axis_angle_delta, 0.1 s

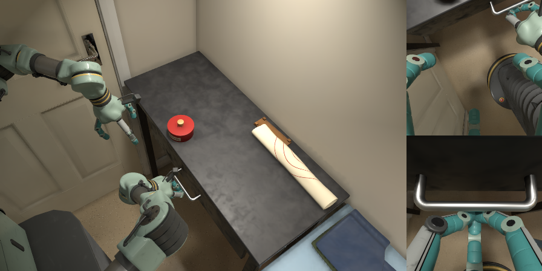R 548 102 734, 63 1 -78, -38 -87 -32, 0, tips 0 -6 147, 5 5 146, -6 4 147. L 463 279 962, 20 -11 -97, 12 -98 14, 109, tips 0 63 147, 54 -31 147, -54 -31 147. Base. Camera 336 -356 1732, 34 50 -80, 84 -55 2

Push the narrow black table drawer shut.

right position: 0.5 0.0 0.0; rotation: -0.53 0.73 0.43 0.1; gripper: 0.2; thumb: 0.0 1.1 -0.6; index: -1.3 -0.9 -0.9; middle: 1.5 -0.9 -1.0
left position: 0.0 0.0 0.0; gripper: 11.0; thumb: 0.0 0.0 0.0; index: 0.0 0.0 0.0; middle: 0.0 0.0 0.0
base: 0.0 0.0 0.0
